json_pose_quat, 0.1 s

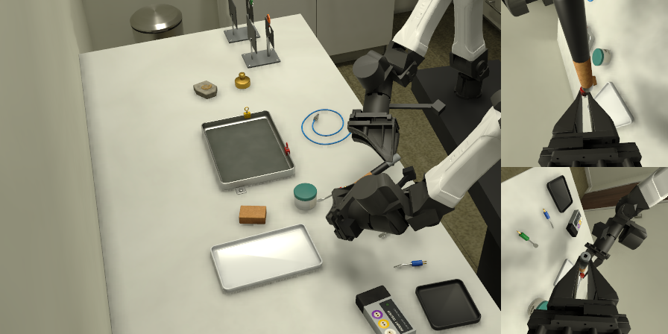R 373 42 188, 32 85 -43, 34 32 89, 14. L 490 73 139, 55 -72 -43, -41 21 -89, 10. Camera 746 1089 1112, -6 -76 -65, -99 13 -6
{"right": {"position": [0.373, 0.042, 0.188], "rotation": [0.043, 0.238, 0.810, 0.534], "gripper": 0.014}, "left": {"position": [0.490, 0.073, 0.139], "rotation": [0.121, -0.347, 0.770, -0.522], "gripper": 0.010}}

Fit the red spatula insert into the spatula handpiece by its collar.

{"right": {"gripper": 0.004}, "left": {"position": [0.487, 0.077, 0.138], "rotation": [0.127, -0.363, 0.762, -0.520], "gripper": 0.000}}
